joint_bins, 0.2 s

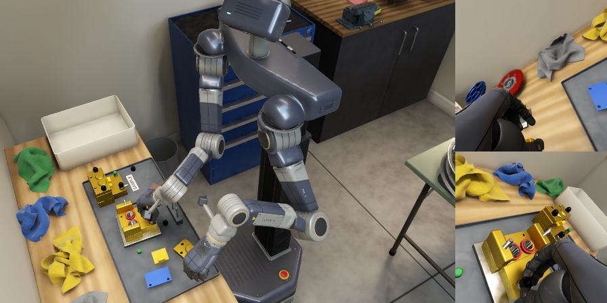R joints -55 35 15 67 -46 -105 93, 458 24 79, 0 1 -100, 49 -87 -1, 9, tips 14 33 124, 23 59 125, 6 55 124, -10 43 56, -22 42 50. L joints 88 39 -72 118 34 -87 15, 424 354 196, 0 0 -100, -98 -17 0, 12, tips 15 -28 124, 15 -66 126, 6 -43 74, -10 -40 66, -22 -39 60. Torso joints 646. Base. Camera 638 915 1272, -34 -62 -71, -88 48 0

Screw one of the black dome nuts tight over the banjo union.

134 160 148 80 124 105 201 0 128 128 128 128 128 128 128 128 128 128 128 128 128 128 128 128 128 128 128 128 128 128 30 128 128 128 128 128 128 128 128 128 128 128 128 128 128 128 128 128 128 128
